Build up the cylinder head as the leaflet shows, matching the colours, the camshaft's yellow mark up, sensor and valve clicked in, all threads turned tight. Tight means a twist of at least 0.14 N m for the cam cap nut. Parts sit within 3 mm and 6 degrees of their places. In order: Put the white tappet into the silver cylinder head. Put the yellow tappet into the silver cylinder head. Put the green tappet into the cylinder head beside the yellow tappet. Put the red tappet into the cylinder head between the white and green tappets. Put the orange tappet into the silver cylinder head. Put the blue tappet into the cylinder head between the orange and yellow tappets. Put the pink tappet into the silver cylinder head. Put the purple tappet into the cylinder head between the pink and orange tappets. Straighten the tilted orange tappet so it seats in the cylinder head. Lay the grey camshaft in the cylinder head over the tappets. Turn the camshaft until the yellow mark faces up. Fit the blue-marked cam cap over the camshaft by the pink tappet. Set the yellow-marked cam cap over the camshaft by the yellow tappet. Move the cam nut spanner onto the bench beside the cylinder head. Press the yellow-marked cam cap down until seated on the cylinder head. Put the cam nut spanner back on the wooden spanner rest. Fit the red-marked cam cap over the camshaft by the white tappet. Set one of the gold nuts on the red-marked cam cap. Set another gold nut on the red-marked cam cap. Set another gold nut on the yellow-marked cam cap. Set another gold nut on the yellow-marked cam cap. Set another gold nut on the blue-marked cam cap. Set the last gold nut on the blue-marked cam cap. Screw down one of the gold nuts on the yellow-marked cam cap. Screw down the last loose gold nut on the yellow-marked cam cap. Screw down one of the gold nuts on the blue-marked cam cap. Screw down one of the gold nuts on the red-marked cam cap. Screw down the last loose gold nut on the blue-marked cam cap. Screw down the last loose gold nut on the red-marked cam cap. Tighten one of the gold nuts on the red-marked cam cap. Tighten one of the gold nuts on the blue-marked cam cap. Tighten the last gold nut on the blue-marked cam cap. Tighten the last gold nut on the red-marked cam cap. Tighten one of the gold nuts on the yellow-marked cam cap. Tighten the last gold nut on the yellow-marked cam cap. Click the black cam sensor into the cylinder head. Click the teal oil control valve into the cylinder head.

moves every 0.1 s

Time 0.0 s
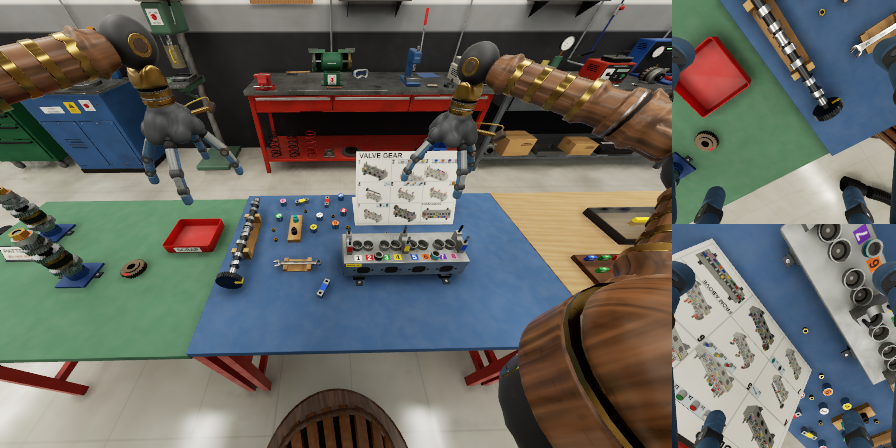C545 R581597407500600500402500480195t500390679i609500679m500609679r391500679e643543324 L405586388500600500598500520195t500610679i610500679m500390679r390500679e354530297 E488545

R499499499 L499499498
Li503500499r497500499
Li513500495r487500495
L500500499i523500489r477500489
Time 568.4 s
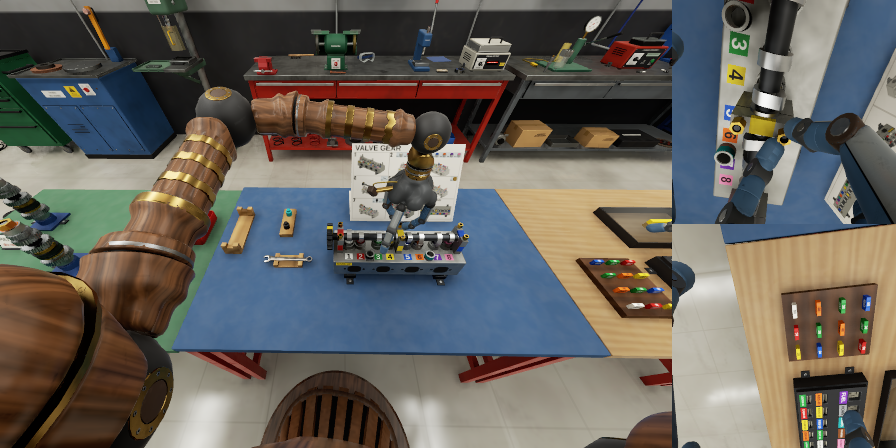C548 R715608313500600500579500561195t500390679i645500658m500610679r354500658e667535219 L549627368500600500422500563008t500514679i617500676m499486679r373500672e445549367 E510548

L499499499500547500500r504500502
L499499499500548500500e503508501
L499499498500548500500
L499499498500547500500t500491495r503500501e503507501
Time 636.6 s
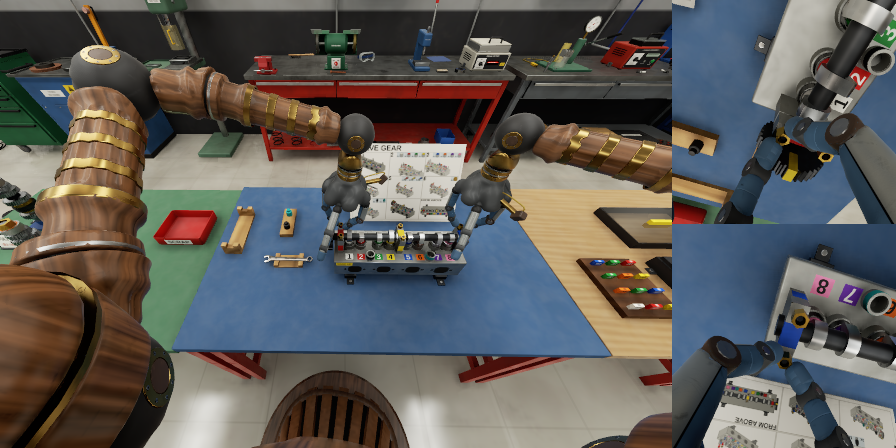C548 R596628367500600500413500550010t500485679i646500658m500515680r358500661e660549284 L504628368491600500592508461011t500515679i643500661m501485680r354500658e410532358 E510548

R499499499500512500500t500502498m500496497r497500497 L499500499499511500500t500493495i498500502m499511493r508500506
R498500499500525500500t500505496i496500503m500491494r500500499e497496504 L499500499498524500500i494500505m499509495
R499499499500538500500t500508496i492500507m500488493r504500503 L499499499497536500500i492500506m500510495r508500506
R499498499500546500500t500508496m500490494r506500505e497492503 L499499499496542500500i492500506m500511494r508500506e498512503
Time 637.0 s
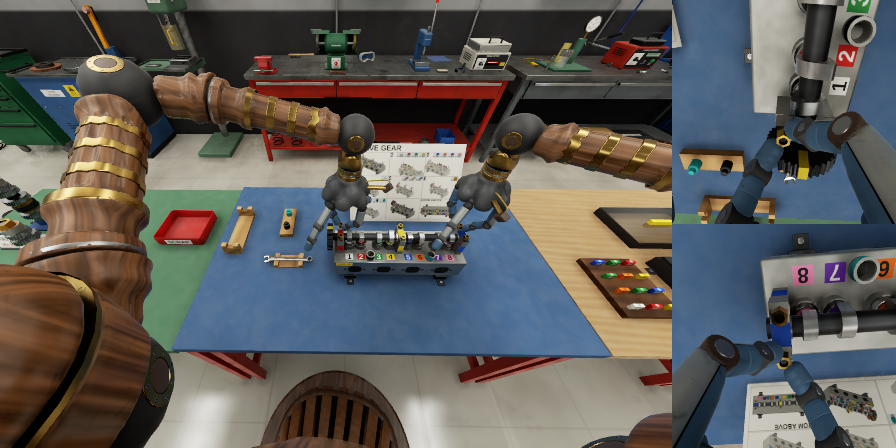C548 R596628367500600500444500583009t500485678i641500662m500514678r364500666e659547284 L505628368492600500568506427010t500515679i635500666m499485679r363500664e409535358 E510548

R499499499500548500500i492500506r505500504 L498499498496543500500t500492496i493500505m501513493r508500505
R499498499500548500500i492500506m499490494r504500503e497492503 L496499497496544500500i493500505r508500505e498511502
R498498499500548500500i492500506 L497499498496544500500m500512493r508500505e499512503
R499499499500548500500i492500505r503500502 L498499499496544501500m498512493r508500505
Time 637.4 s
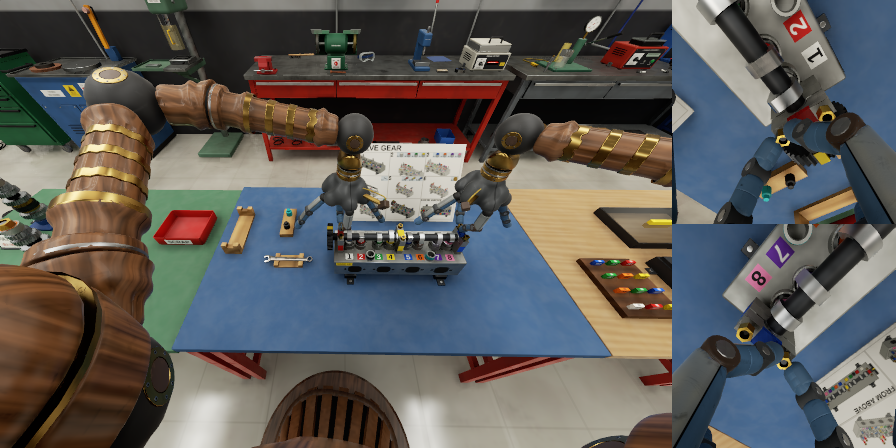C548 R596628367500600500514500599009t500486678i632500669m500514678r369500670e658543284 L504628368492600500508501400008t500513678i628500671m501485679r373500671e408539359 E510548

R499499499500548500500e497492503 L499500499496544501500i500500499r508500504e501511503
R499498499500548500500 L499499499497544500500i501500499r508500504
R498498499500548500500i495500503r501500501e496491503 L498499499497545500500i499500500r507500504e499510502
R498499499500544500500i494500503r502500501 L498500499496543500500i495500503r505500503
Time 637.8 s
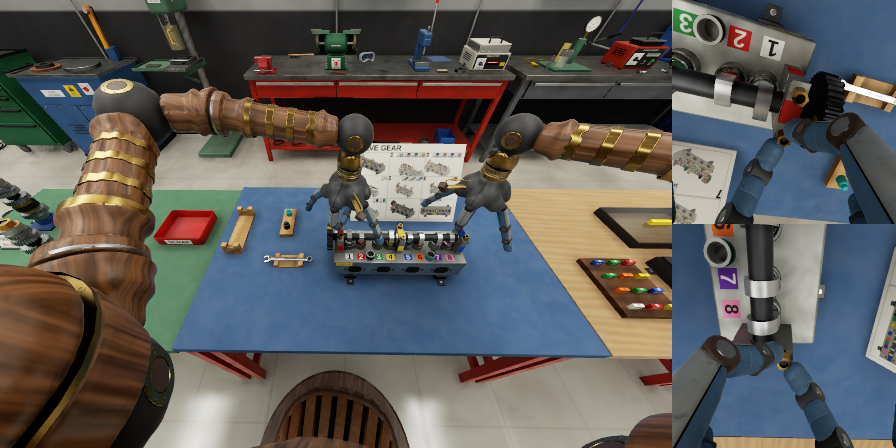C548 R596628367500600499576501565008t500486678i625500673m499514678r370500671e657539284 L504628368492600500443496418008t500513678i627500672m499485679r382500676e407543360 E510548

R499498499500528500500r501500500 L498499499497528500500
R499498499501510500500 L498499499499510500500i495500503
Ri496500502
hold
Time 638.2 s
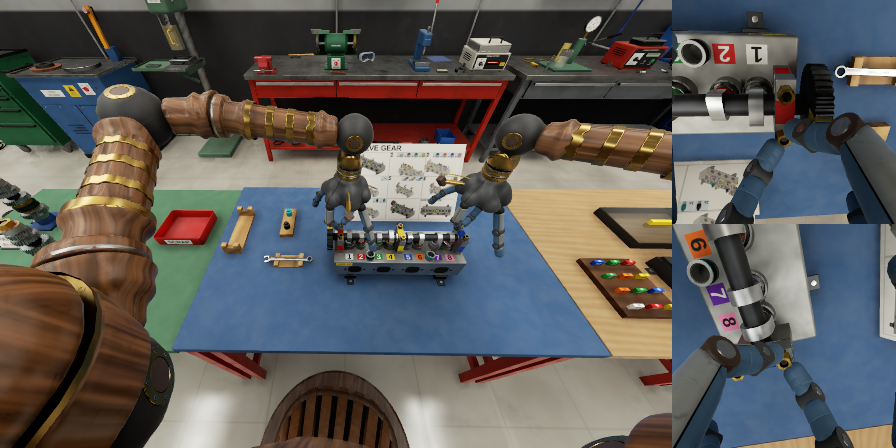C548 R596628367500600500586500551008t500486678i619500676m500514678r377500675e657537284 L504628368492600500430494429008t500513678i622500675m499485679r384500677e406546360 E510548

Rt500506497i497500501m500492496r494500497 Lt500495497m501510495
R499498500500497500500t500502499i501500500m500497499r498500499 L498499499501496500500t500498499m500504498
R499498500500493500500t500499500i503500499m500501500r501500500 L498498499501492500500t500501500i501500500m500499500
R499497499500483499500t500499500m500501500r503500502e498502504 L499498499501483500500t500501500e503494500
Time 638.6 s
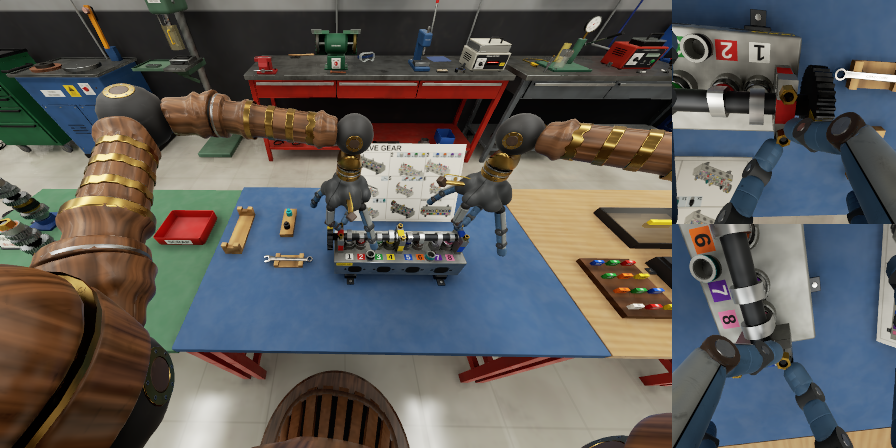C548 R596628367500600500581500558011t500484679i620500676m499515678r376500674e657538284 L504627368492600500437495423011t500514678i623500675m499484679r384500677e406545360 E510548

R499497499500472499500t500498499m500502499 L499498499502472500500t500502500m499499500
R498498499500464500500e500508504 L499498499503462500500t500503500m499498500
R499500499500460500500t500498500i504500497m500502500r496500498 L499499499504456500500i501500499m499498499
R499499499500458500500 L499500499504454500500i499500500e504491499
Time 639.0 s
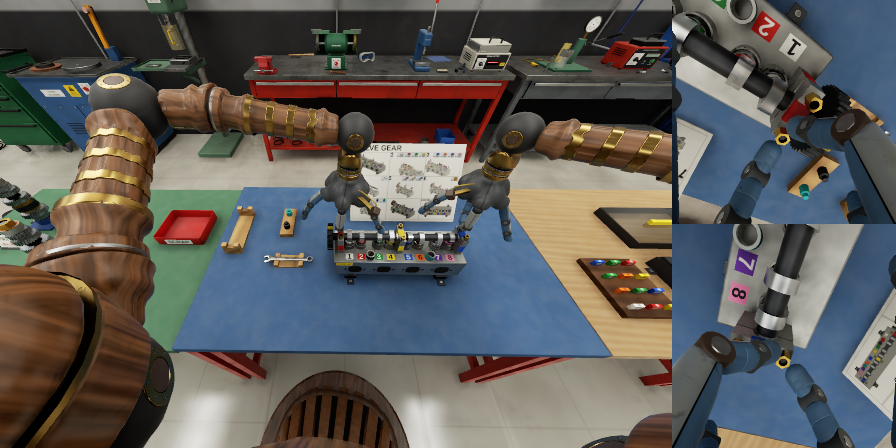C548 R596627367500600500538500593015t500482678i622500674m499517678r375500674e658540284 L504627368491600500491499400016t500517678i623500675m499482679r384500677e407541360 E510548

R499499499500457500500i509500495r492500495 L499500499504454500500i500500499
R499499499500458500500i513500492m501502501r492500495e500509504 L499499500504454500500t500501500i504500497r495500497e503491499
R499500499500458500500i515500490r487500490 L499500499504454500500i513500491m501500500r484500491
R499499499500457499500t500499501i513500490r491500493e500508504 L498500499504454500500t500501500i516500489r480500488e503490498
